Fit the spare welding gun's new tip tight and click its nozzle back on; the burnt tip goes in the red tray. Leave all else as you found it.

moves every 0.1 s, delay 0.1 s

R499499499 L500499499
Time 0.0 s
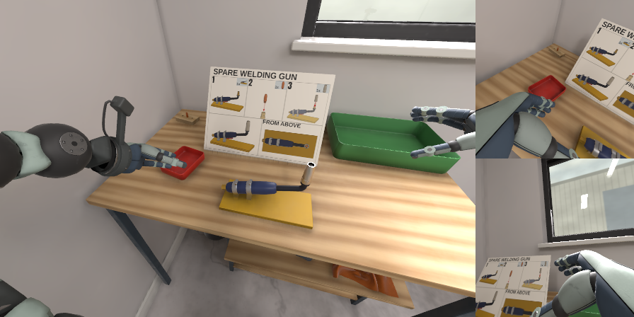C540 R586545326425539553537458583081t513490603i518589604m503590605r489590602e626561214 L466567329580554526552458426081t513510603i518411604m503411605r489410602e387549275 E516540

E510502
R500499499 L499500499 E535508
E569516
E598523
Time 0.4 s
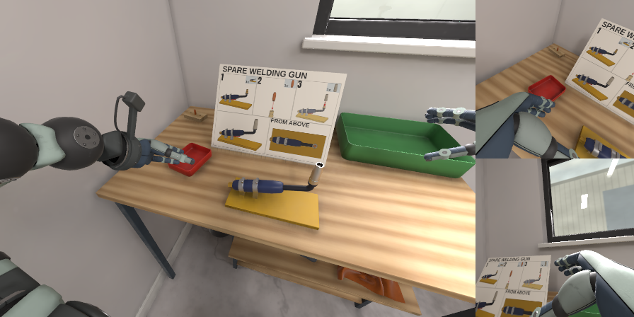C541 R593545320429539558543458580081t513490603i518589604m503590605r489590602e624560205 L473567332582554520547458422081t513510603i518411604m503411605r489410602e391549284 E521541

E611527
E603525
E576518
hold
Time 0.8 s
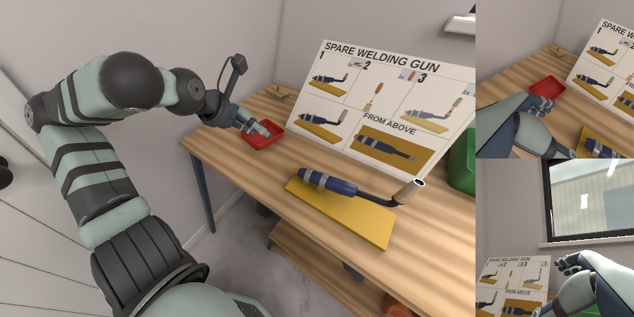C548 R624543270463539584575458552081t513490603i518589604m503590605r489590602e599558153 L523565335582554480506458409081t513510603i518411604m503411605r489410602e428547330 E548548

hold
hold
hold
hold
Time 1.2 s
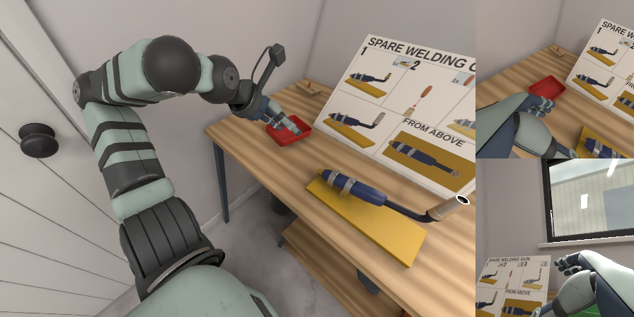C549 R626542262469539587578458547081t513490603i518589604m503590605r489590602e594558147 L530565333580554475500458409081t513510603i518411604m503411605r489410602e434546335 E552549

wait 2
R499498499 L499498499
R499495499e500495500 L499494499e500495500
R499489500e500489500 L499489499e500489500
R499483500e500483500 L499484500e500483501
R499479499e500479500 L499479500e500479501
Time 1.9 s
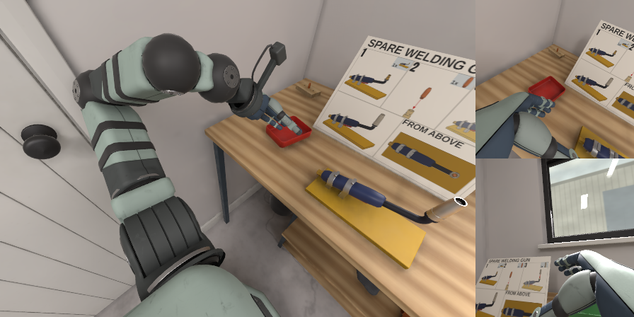C549 R626542262469539587578458547081t513490603i518589604m503590605r489590602e594558147 L530564333580554475500458409081t513510603i518411604m503411605r489410602e434546335 E552549

R499475499e500476501 L499475500e501476500
R499472499e500475501 L499472499e501475499
R499474500e500477501 L499475499e501477499
R499477500e501479501 L499478499e501479500
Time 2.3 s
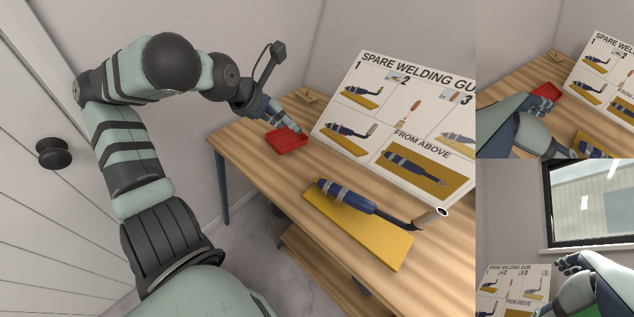C549 R626541262469539587578458547081t513490603i518589604m503590605r489590602e594556147 L530563333580554475500458409081t513510603i518411604m503411605r489410602e434544334 E552549

R498478500e500479500 L499478500e500479500
R499480499e500480500 L499479500e500479500
R499479499e500480500 L499479499e500479500
R499479499e500480500 L499480499e500480500
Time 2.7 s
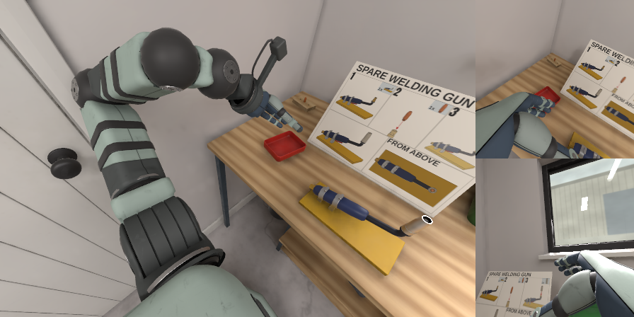C549 R626541262469539587578458547081t513490603i518589604m503590605r489590602e594557147 L530563333580554475500458409081t513510603i518411604m503411605r489410602e434545334 E552549

R498481500e500480500 L499481499e501481500
R498482500e500481500 L499481499e501481501
R499479499e500480500 L499480499e501480501
R499478499e500479500 L499479500e500479500
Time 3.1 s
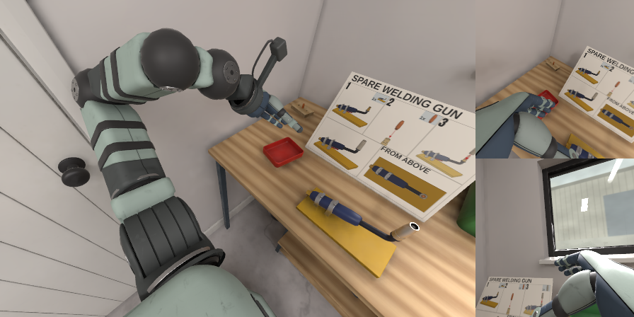C549 R626541262469539587578458547081t513490603i518589604m503590605r489590602e594557147 L530563333580554475500458409081t513510603i518411604m503411605r489410602e434545334 E552549

R499479499e500479500 L499479500e500479500
R499479499e500479501 L499478499e500479500
R499479499e500480501 L499480499e501480500
R499480500e501481501 L499481499e500481500
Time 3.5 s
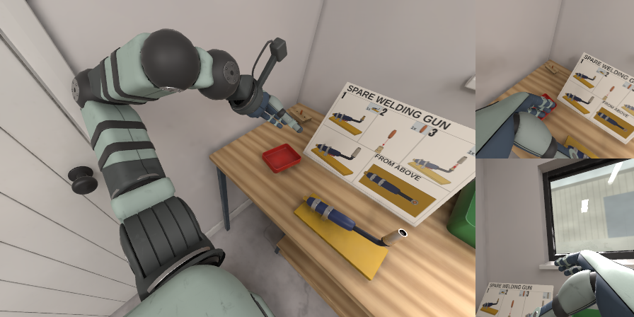C549 R626541262469539587578458547081t513490603i518589604m503590605r489590602e594557147 L530563333580554475500458409081t513510603i518411604m503411605r489410602e434545334 E552549

R499480500e501480501 L499481499e500480500
R499480499e500480500 L499480500e500480501
R499483499e500480499 L499482500e500481501
R499488499e500484499 L499487499e500485502
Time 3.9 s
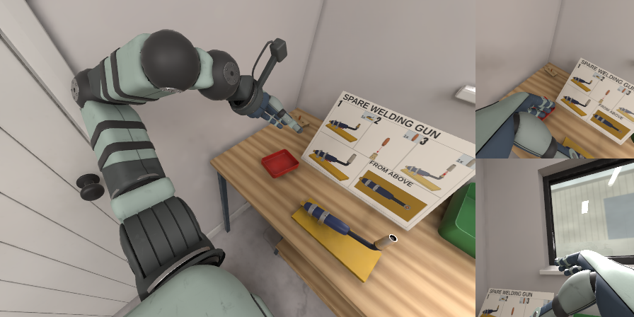C549 R626541262469539587578458547081t513490603i518589604m503590605r489590602e594557147 L530563333580554475500458409081t513510603i518411604m503411605r489410602e434545334 E552549

R499492499 L499493499e500491501
hold
hold
B500500499
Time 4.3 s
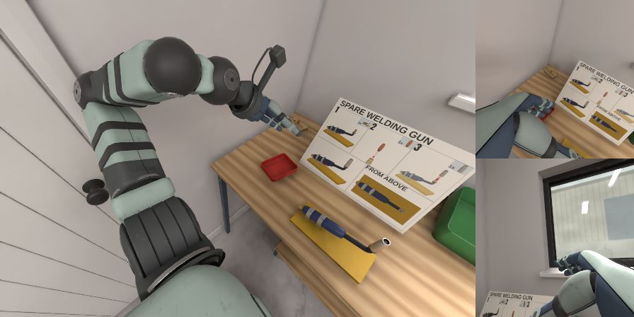C549 R626543262469539587578458547081t513490603i518589604m503590605r489590602e594558147 L530565333580554475500458409081t513510603i518411604m503411605r489410602e434547335 E552549

B498501492
B495504479
B491507464
B488510451
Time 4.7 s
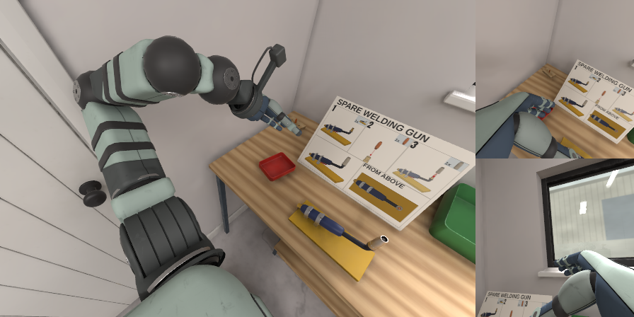C549 R626543262469539587578458547081t513490603i518589604m503590605r489590602e591558145 L529565333580554475500458409081t513510603i518411604m503411605r489410602e434546335 E552549

B485512441
B484514432
B483514427
B483515426
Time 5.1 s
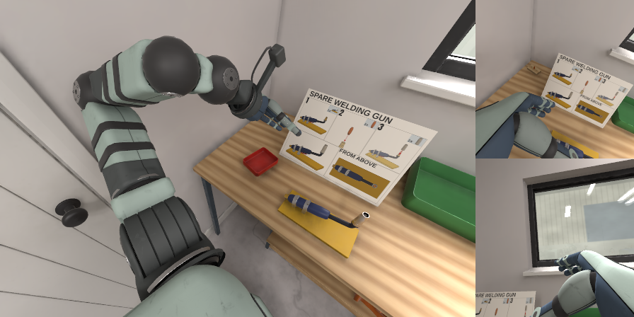C549 R626542261469539587578458547081t513490603i518589604m503590605r489590602e594558147 L530565333580554475500458409081t513510603i518411604m503411605r489410602e434547335 E552549

B483514428
B484513433
R498499500 B486511442
B489510452
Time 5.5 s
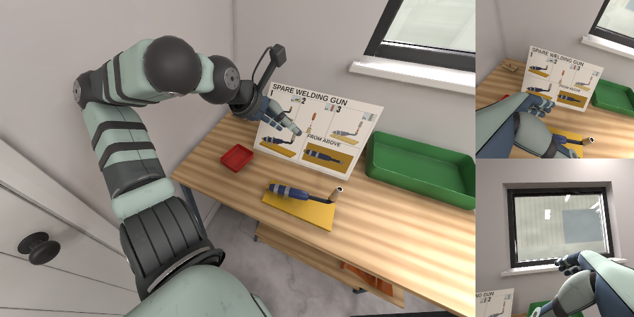C549 R626542262469539587578458547081t513490603i518589604m503590605r489590602e594558147 L530565333580554475500458409081t513510603i518411604m503411605r489410602e434546335 E552549

B492507466
B495504481
B498504491
B497512485
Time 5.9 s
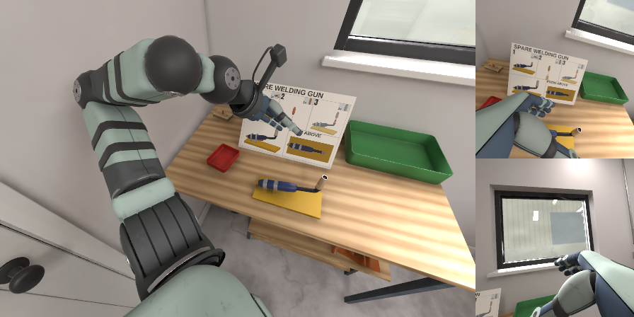C549 R626542262469539587578458547081t513490603i518589604m503590605r489590602e594558147 L530565333580554475500458409081t513510603i518411604m503411605r489410602e435546335 E552549

B495525469
B492539452
B490549440
B489554434
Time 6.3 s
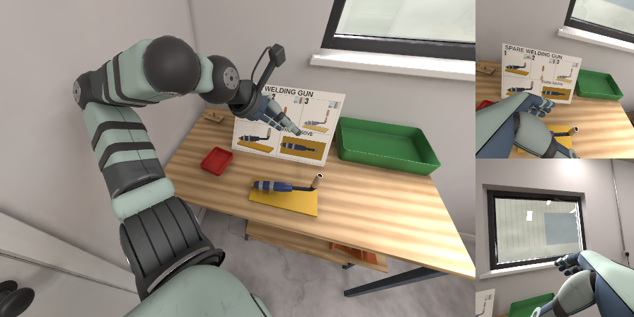C548 R625543262469539587578458547081t513490603i518589604m503590605r489590602e592558149 L529565334580555475500458409081t513510603i518411604m503411605r489410602e432547336 E552549

B489554433
B490550438
B492541448
B494530463
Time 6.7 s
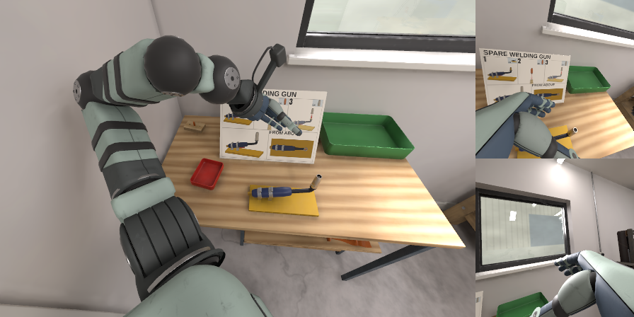C549 R626542262469539587578458547081t513490603i518589604m503590605r489590602e595558147 L530565333580554475500458409081t513510603i518411604m503411605r489410602e436546334 E552549

B497515480
hold
hold
hold
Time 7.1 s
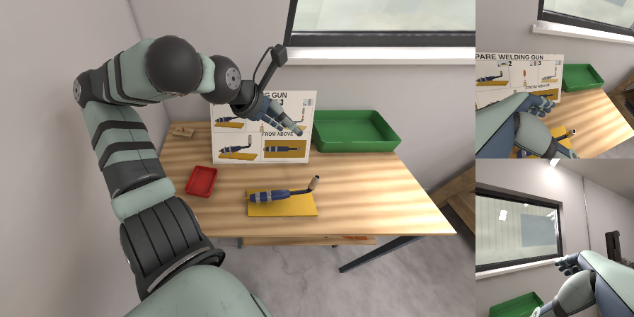C549 R627542261469539587578458547081t513490603i518589604m503590605r489590602e595558146 L530565333580554475500458409081t513510603i518411604m503411605r489410602e436546333 E552549

hold
hold
hold
hold
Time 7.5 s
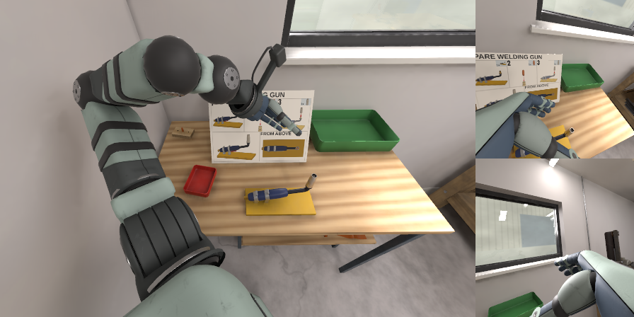C549 R626542262469539587578458547081t513490603i518589604m503590605r489590602e594558147 L530565333580554475500458409081t513510603i518411604m503411605r489410602e434546335 E552549

L500499499
hold
hold
Rt501500500i500501500
